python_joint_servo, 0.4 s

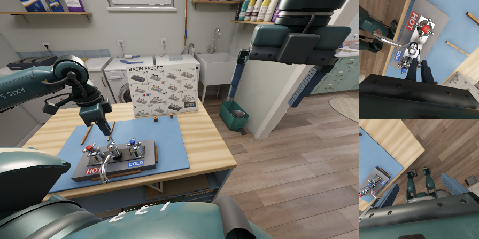R joints 128 25 -93 94 -55 100 -108, 388 -66 358, 0 0 -100, 0 -100 0, 110. L joints 72 92 -60 129 -81 99 -7, 305 372 180, 0 -1 -100, 71 70 0, 13. Torso joints 413. Base. Camera 109 28 490, 71 25 -66, 33 -94 0
right.servo_j([2.227, 0.431, -1.626, 1.649, -0.956, 1.738, -1.888])
right.gripper.move(0.110)
left.servo_j([1.261, 1.603, -1.042, 2.250, -1.419, 1.731, -0.128])
left.gripper.move(0.013)
torso.move(0.413)
base.move(0.000, 0.000, 0.000)

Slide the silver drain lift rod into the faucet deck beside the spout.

left.servo_j([1.240, 1.610, -1.059, 2.258, -1.440, 1.699, -0.130])
left.gripper.move(0.008)
